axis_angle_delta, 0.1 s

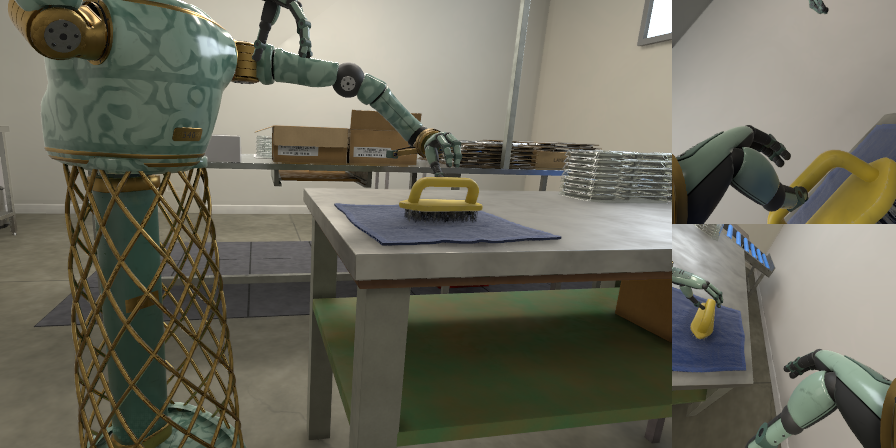R 328 26 1081, 0 0 -100, 100 0 0, 81, tips 13 -10 103, 18 89 104, 3 90 105. L 509 297 902, 49 -51 -71, -49 51 -71, 38, tips 13 -15 104, 18 -65 105, 4 -65 105. Camera 785 -483 969, -54 81 -22, 82 56 4

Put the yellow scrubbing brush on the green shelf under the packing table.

right position: 0.0 0.0 0.0; rotation: 0.80 -0.59 -0.10 0.1
left position: 0.0 0.0 -1.7; rotation: 0.33 0.01 0.94 0.1; gripper: 3.3; thumb: 0.0 0.1 0.0; index: 0.0 0.5 0.0; middle: 0.0 0.5 0.0
